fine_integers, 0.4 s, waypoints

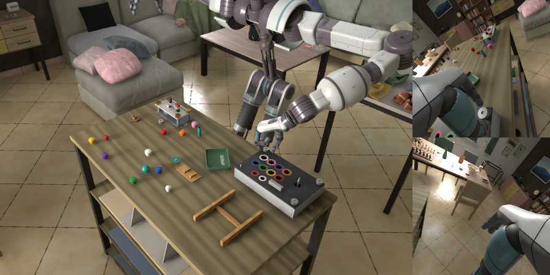R 419 -459 1312, -1 0 -100, 90 -44 -1, 119, tips 21 -14 152, 30 130 154, 6 130 155. L 467 467 975, 0 -1 -100, -52 85 -1, 19, tips 21 -30 153, 23 -86 155, 9 -54 93. Base. Camera 1390 1165 1862, -52 -61 -60, -76 65 0
41927,-45853,131221,-26579,-16629,62,11900,2129,-1358,15191,2994,12960,15360,574,13028,15451,46734,46663,97462,-8559,30196,-96,1940,2118,-3043,15299,2277,-8617,15513,872,-5431,9290,0,0,0

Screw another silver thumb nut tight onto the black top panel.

41910,-45871,131260,-26580,-16629,51,11900,2125,-1353,15192,2996,12955,15362,572,13023,15453,46539,46622,97516,-8441,30271,22,1383,2124,-3483,15303,2277,-8113,15513,870,-5441,9281,-16,-10,-1
